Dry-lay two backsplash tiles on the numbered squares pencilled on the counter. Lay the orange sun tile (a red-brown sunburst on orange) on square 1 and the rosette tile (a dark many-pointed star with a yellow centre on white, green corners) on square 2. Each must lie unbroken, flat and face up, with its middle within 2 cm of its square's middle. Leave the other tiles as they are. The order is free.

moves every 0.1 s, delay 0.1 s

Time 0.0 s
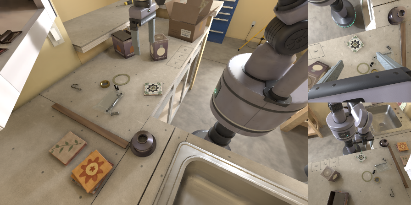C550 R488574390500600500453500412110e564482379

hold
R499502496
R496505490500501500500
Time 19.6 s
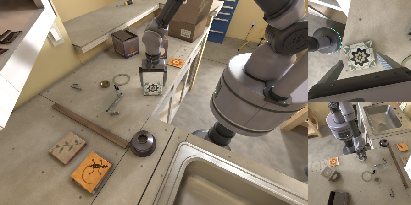C550 R497632394500600500400500499110e546501384

R499513500
R499512500
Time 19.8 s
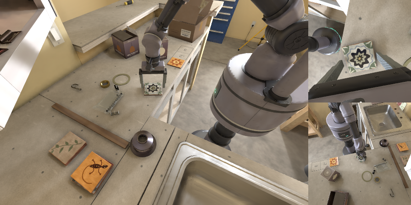C550 R497635394500600500400500499110e544504385

R500510500
R500507500
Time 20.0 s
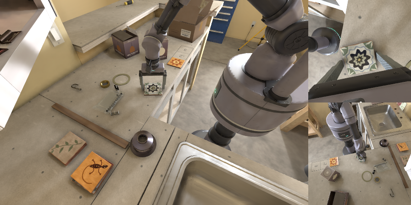C550 R497638394500600500400500499110e543505385

hold
hold
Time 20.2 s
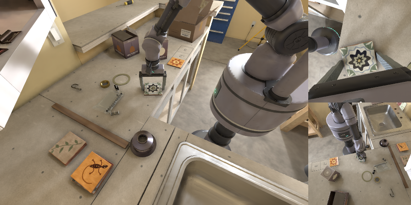C550 R497639394500600500400500499110e543506385

R501500500500500500460
R500500500500500500460
R500500500500500500460
hold
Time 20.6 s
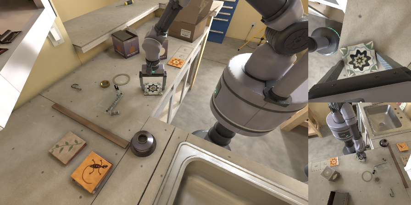C550 R497639394500600500400500499110e543506385

R500500500500500500460
R500500500500500500490
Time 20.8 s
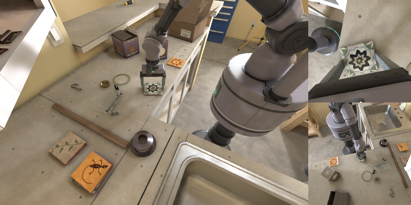C550 R497639394500600500400500499102e543506385

R500499500500500500490
R500494500500500500490
R501489500
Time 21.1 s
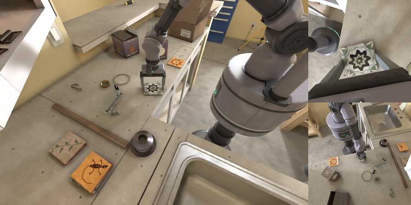C550 R497638394500600500400500499102e543506385

R504483502
R506479505
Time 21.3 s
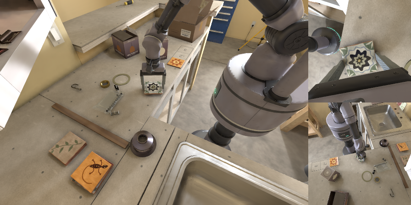C550 R497635394500600500400500499102e544504385

R508482506
R507488505
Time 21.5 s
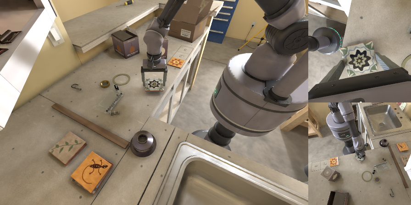C550 R499631395500600500400500499102e547500385

R504495503
hold
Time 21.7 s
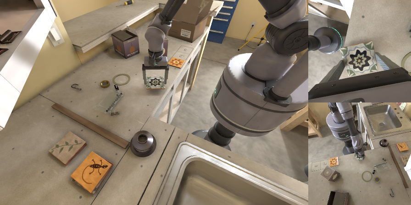C550 R500629396500600500400500499102e548498386

hold
hold
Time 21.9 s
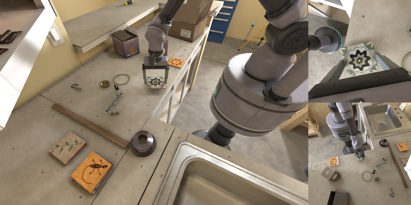C550 R500629396500600500400500499102e549498386

R504499506
R509498513500501500500
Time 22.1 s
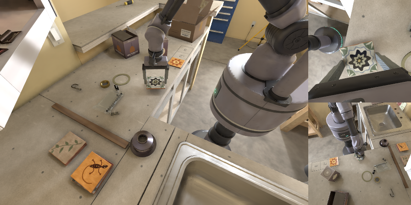C550 R501629396500600500400500499102e549498386

R515497522500503500500
R521497531500505500500
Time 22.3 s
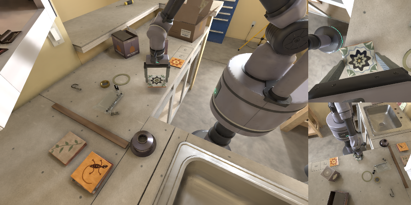C550 R503628400500600500400500500102e550497387

R526496539500507500500
R529496543501509499500
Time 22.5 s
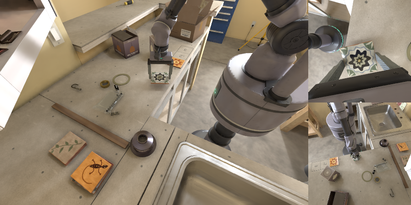C550 R508627408499600499400499504102e552495391

R530496545501511499500
R531495545501511499500
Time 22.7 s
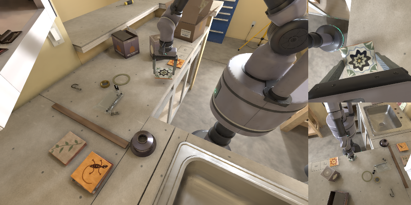C550 R516626420499600499401499514102e558493400

R531495545501511499500
R530496545501511499500
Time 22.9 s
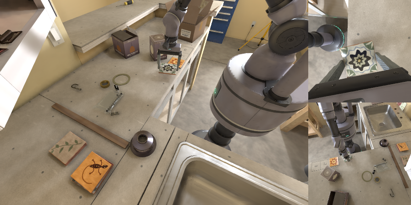C550 R523625430499600499403500522102e562492406

R530496546501510499500
R529496547501510499500
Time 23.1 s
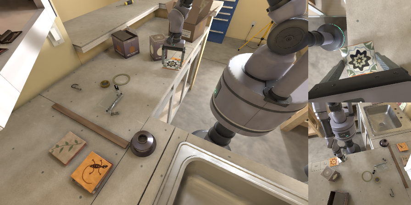C550 R528625437500600499404500528102e564492408

R528497547501511499500
R526498548501511500500
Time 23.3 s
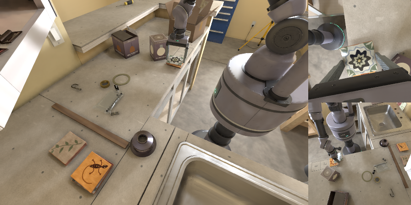C550 R536624450500600499407500538102e571492417

R524499549501509500500
R522501550501506499500
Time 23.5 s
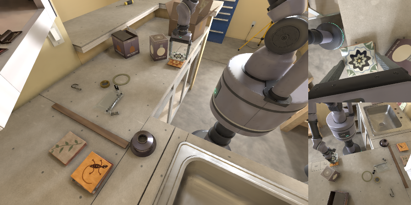C550 R541624458499600499410500543102e573493419

R519504551501504499500
R516509549
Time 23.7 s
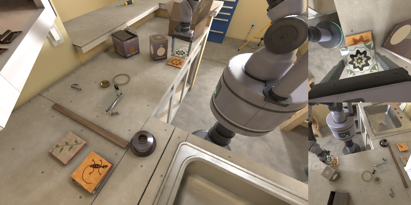C550 R545624469500600499412500547102e576496425

R512518539
R508524527
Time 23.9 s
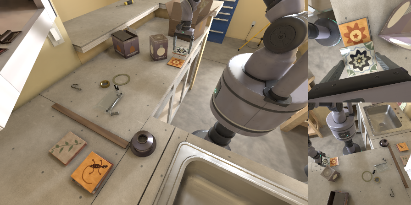C550 R549627480500600499412501548102e578501431

R503524514
R501521505
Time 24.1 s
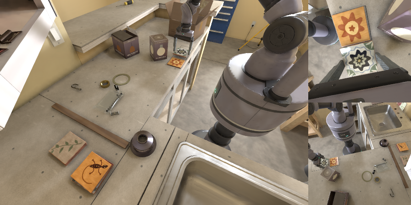C550 R550633484500600499412501548102e578507435

R500515501
R500509500
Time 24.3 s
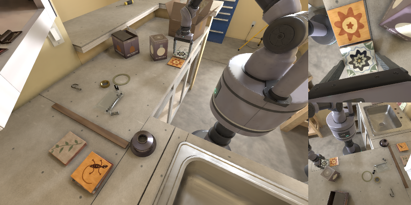C550 R550637485500600500412500548102e577510437

hold
hold
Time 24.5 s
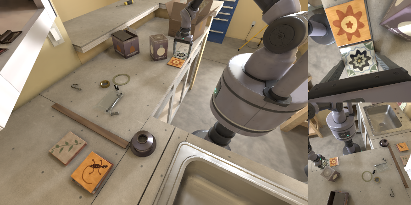C550 R550639485500600500412500548102e577512438

hold
R500500500500500500510
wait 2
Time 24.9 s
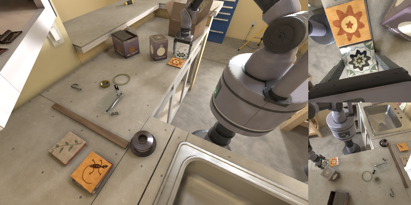C550 R550639485500600500412500548102e577512438

hold
hold
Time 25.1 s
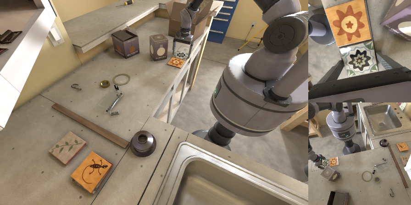C550 R550639485500600500412500548110e577512438

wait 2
R500494500
R500486500
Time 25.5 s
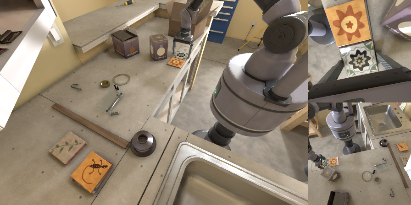C550 R550638485500600500412500548110e577512438

R500477499
R500468498
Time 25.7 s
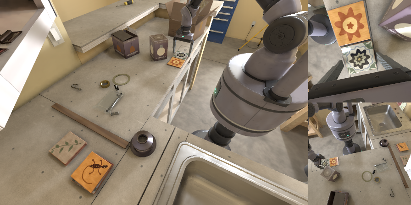C550 R550632485500600500412500548110e578507436

R502459494
R503455490
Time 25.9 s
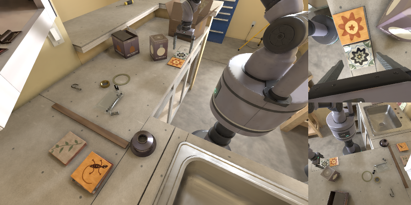C550 R551624484500600501412499548110e580501432

R504459488
R504466488
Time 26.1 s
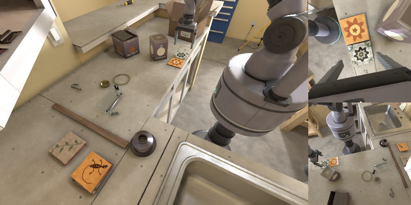C550 R551616482500600501412499548110e581497430

R503475491
R502484494
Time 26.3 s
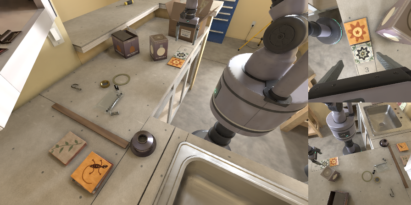C550 R552609479500600501412499548110e583492426

R501492497
R500498499
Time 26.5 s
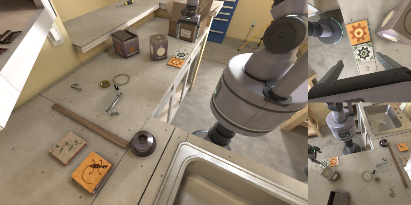C550 R552606478500600501412499548110e584489424

hold
hold
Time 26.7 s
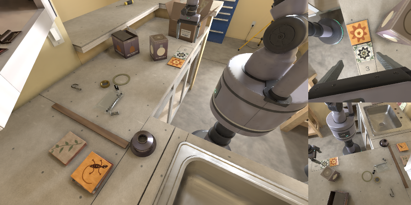C550 R552606478500600500412500548110e584489424

hold
hold
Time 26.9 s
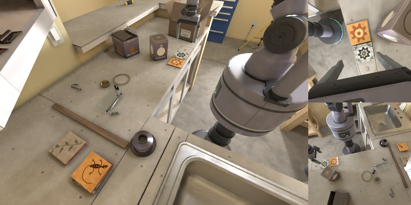C550 R552606478500600500412500548110e584489424

hold
hold
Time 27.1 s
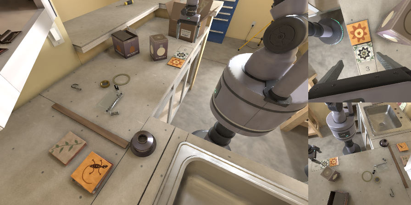C550 R552606478500600500412500548110e584489424

hold
hold
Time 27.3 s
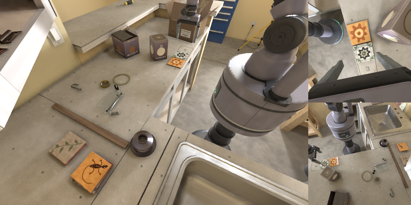C550 R552606478500600500412500548110e584489424

hold
hold
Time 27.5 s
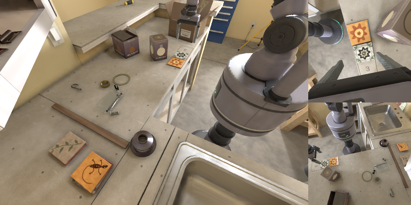C550 R552606478500600500412500548110e584489424

done
